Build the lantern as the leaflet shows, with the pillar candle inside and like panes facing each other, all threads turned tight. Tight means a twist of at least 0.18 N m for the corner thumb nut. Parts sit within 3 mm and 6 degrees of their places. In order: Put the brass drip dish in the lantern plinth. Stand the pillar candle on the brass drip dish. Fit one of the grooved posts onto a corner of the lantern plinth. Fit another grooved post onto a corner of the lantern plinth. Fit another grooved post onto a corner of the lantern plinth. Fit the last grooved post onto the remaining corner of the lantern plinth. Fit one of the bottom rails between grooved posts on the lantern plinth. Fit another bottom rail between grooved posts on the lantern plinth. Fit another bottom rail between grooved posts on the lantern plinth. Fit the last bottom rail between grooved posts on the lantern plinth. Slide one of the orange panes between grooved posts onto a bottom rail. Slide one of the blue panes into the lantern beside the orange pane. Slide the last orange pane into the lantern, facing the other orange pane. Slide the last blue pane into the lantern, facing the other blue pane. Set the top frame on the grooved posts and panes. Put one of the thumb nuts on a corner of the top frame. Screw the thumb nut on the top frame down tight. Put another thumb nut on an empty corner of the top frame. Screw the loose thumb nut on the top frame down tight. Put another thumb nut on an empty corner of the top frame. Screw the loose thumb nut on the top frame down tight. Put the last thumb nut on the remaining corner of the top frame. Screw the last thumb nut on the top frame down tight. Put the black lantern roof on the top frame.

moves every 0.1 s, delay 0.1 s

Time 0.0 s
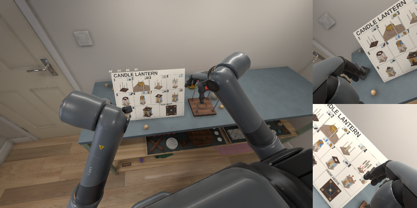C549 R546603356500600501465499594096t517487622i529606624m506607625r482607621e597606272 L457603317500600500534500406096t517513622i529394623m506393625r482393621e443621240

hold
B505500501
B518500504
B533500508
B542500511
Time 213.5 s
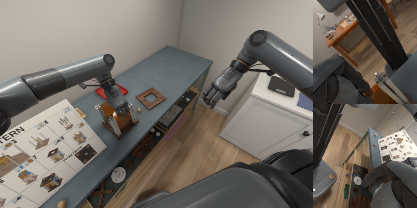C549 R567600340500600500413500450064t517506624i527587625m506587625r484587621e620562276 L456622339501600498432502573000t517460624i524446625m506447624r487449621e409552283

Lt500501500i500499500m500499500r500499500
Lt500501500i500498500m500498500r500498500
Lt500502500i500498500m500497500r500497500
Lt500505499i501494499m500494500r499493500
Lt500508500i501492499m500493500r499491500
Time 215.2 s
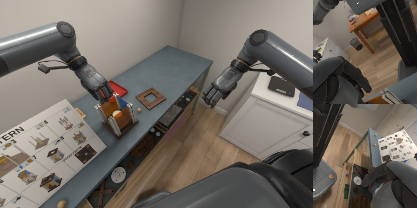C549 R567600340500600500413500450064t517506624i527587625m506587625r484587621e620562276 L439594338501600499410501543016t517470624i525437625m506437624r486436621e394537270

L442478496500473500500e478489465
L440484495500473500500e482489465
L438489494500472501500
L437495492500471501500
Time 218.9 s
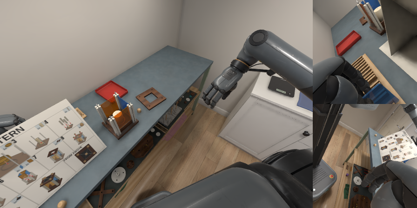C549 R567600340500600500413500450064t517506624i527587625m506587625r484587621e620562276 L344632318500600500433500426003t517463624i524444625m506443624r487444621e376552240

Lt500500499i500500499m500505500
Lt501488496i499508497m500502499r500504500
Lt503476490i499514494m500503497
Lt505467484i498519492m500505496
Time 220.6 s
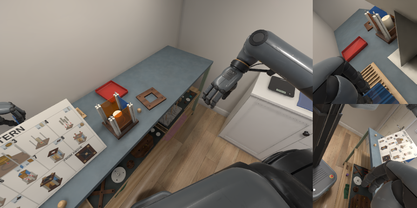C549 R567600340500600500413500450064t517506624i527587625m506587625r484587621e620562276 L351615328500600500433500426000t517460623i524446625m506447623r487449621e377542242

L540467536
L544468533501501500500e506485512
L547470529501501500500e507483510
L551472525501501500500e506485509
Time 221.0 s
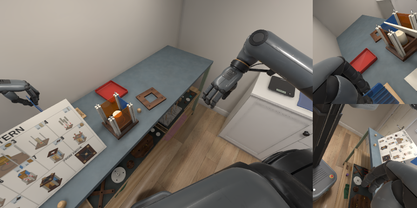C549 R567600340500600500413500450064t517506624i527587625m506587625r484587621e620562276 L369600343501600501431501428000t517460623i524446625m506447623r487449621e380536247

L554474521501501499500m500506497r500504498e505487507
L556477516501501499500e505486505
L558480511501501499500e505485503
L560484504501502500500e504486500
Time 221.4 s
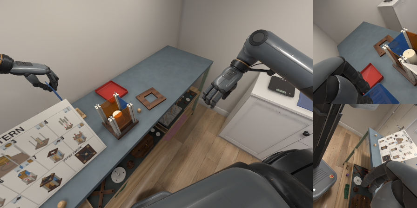C549 R567600340500600500413500450064t517506624i527587625m506587625r484587621e620562276 L394590352502600502430503429000t517460623i524446625m506447623r487449621e382530250

L562487496502502500500e503485497
L561492488
L559495481501501499500
L552500476
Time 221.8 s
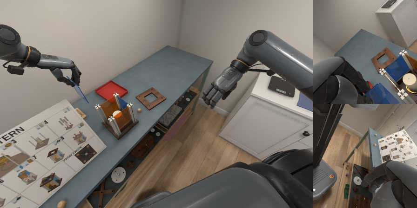C549 R567600340500600500413500450064t517506624i527587625m506587625r484587621e620562276 L421585349502600503428504430000t517460623i524446625m506447623r487449621e383524247

L543503473501501499500e500489489
L531505476501501499500
L521505482
L511504489
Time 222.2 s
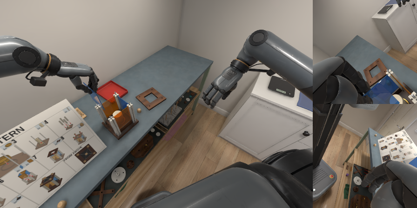C549 R567600340500600500413500450064t517506624i527587625m506587625r484587621e620562276 L438587339503600505428505431000t517460623i524446625m506447623r487449621e382520243

L504501496
Li498520491m500505498
hold
hold
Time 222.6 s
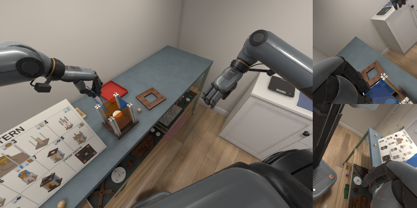C549 R567600340500600500413500450064t517506624i527587625m506587625r484587621e620562276 L440587337503600505428506431000t517460623i524446625m506447623r487449621e382520242

L501506498
L502512497
L502514497500499500500
L501513497
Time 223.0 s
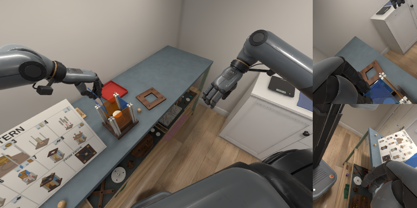C549 R567600340500600500413500450064t517506624i527587625m506587625r484587621e620562276 L441591337503600505428506431000t517460623i524446625m506447624r487449621e382521243

L501510498
L500507500
L500504500
hold
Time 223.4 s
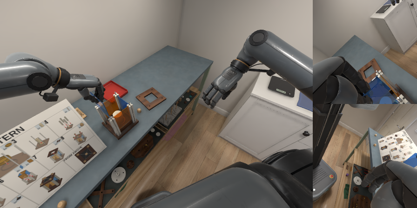C549 R567600340500600500413500450064t517506624i527587625m506587625r484587621e620562276 L441594336503600504428505431000t517460623i524446625m506447624r487449621e382522243

hold
L500507501498500499500
L499515502497500499500e503502510
L499521503497500499500t505471486i498521490
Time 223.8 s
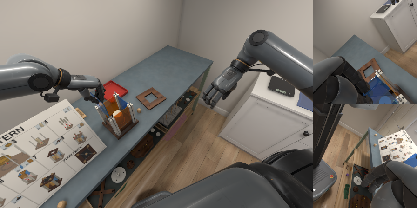C549 R567600340500600500413500450064t517506624i527587625m506587625r484587621e620562276 L441596336504600503428505431000t517460623i524446625m506447624r487449621e382523244

L500523503497500499500
L499528501498500499500
L500531500
L500532500
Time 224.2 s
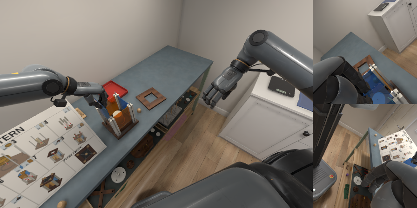C549 R567600340500600500413500450064t517506624i527587625m506587625r484587621e620562276 L440607337505600499428503430000t517460623i524446625m506447624r487449621e383526249

L501530499e502509510
L500525499e502507508
L501517499e502505506
L501509499
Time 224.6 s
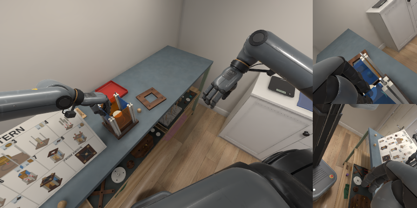C549 R567600340500600500413500450064t517506624i527587625m506587625r484587621e620562276 L440621337505600499428503430000t517460623i524446625m506447624r487449621e384531253

hold
hold
hold
hold
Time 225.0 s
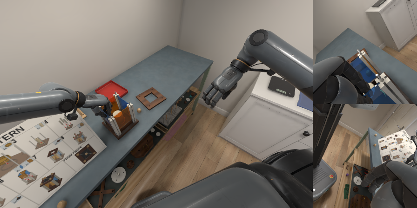C549 R567600340500600500413500450064t517506624i527587625m506587625r484587621e620562276 L440622337505600499428503430000t516460623i524446625m506447624r487449621e384531254

Rt500498500i500503500m500501500r500499500
Rt500492500i501509500m500506500r501484496
Rt500486499i501513500m500513500r503462479
Rt500483498i502516498m500518500r503458459
Rm500515499r502471456
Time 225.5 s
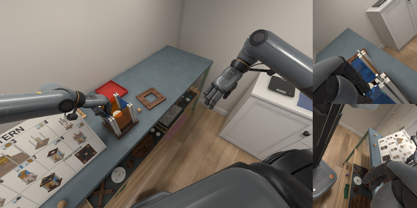C549 R567600340500600500413500450083t517497623i528598625m506595625r486559610e620562276 L440622337505600499428503430000t516460623i524446625m506447624r487449621e384531254

Rr500489469
Rm500503500
Ri500501500r500499493
Rr500500495
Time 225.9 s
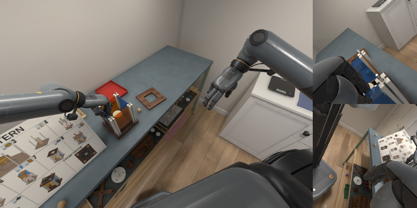C549 R567600340500600500413500450096t516487622i529606623m506607625r487540570e620562276 L440622337505600499428503430000t516460623i524446625m506447624r487449621e384531254

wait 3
Lt504476490i499517492m500504499r500503499
Lt501491497i499507497m500501499r500501500
Lt500501500i500499500m500499500r500499500
Lt500501500r500499500
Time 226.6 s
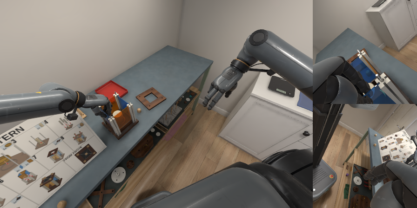C549 R567600340500600500413500450096t516487622i529606623m506607625r487540567e620562276 L440622337505600499428503430000t516461623i524446625m506447624r487449621e384531254

Lt500501500i500498500m500498500r500498500
Lt500502500i500498500m500497500r500497500
Lt500504500i501494500m500495500r499494500
Lt501507499i501492499m500493500r499491500
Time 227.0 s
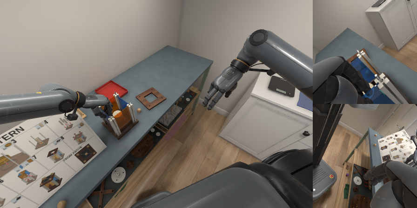C549 R567600340500600500413500450096t516487622i529606623m506607625r487540567e620562276 L441622337505600499428503430004t516464624i524443625m506444624r487446621e384531254

Lt501505500i501494500
Li500497500m500497501
L499498500m500499501r500498500
L499488500
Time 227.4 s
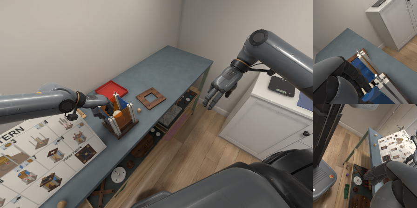C549 R567600340500600500413500450096t516487622i529606623m506607625r487540567e620562276 L441622337505600499428503430016t517469623i525436625m506438624r486438621e384531254

L500477500i500501500
L500474500
L499477500
L500487500
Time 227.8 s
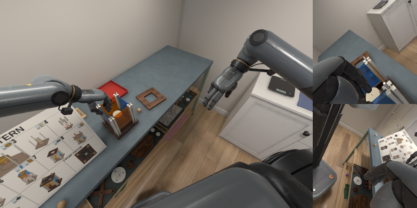C549 R567600340500600500413500450096t516487622i529606623m506607625r487540567e620562276 L440612337505600499428503430015t517469624i525437625m506438625r486437621e382528250

hold
hold
hold
hold
hold
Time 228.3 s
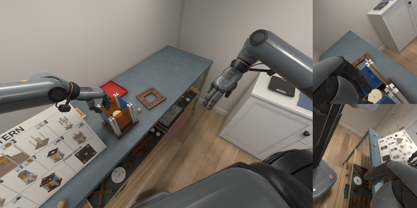C549 R567600340500600500413500450096t516487622i529606623m506607625r487540567e620562276 L440611337505600499428503430015t517469624i525437625m506438625r486437621e383528250

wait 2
Le497507498
L500499500e492519494
Le490527492
Le491529492
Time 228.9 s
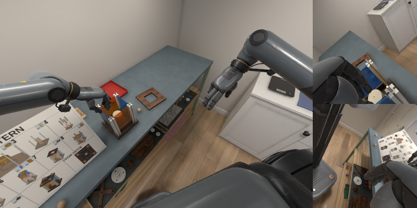C549 R567600340500600500413500450096t516487622i529606623m506607625r487540567e620562276 L441611337505600499428503431015t517469624i525437625m506438625r486437621e381532249

L499500500e493529493
Le495530495
Le496532495
Re500500500 Le498534495
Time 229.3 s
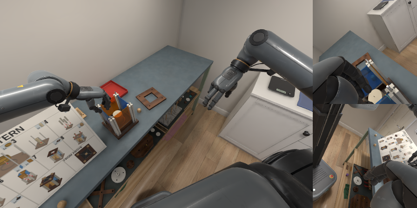C549 R567600340500600500413500450096t516487622i529606623m506607625r487540567e620562276 L440611337505600499428503431015t517469624i525437625m506438625r486437621e378548245

L499500500e500534496
Le502534496
L500500500500499499500e504536496
L500500500e507539497
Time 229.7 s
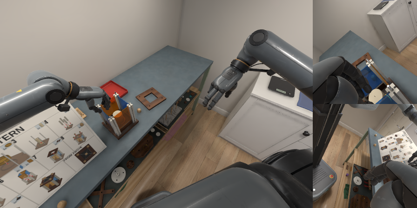C549 R567600340500600500413500450096t516487622i529606623m506607625r487540567e620562276 L440611337505600499428503431015t517469624i525437625m506438625r486437621e378564244

Le511541499
L499500500e514541499
Le516538500
L499500500e512524501
